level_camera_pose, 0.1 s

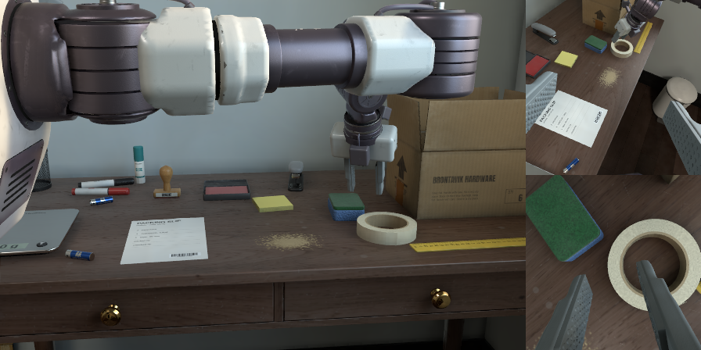R 195 294 957, 15 91 39, 93 1 -37, 42. L -297 -38 766, 79 50 35, 36 8 -93, 104. Camera 379, 0 27 96, 100 0 0
R549574489515591539593501463042 L426491442579550535536508407104

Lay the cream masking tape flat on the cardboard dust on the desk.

R549574490516591539593500462042 L426490441579550535536508407104
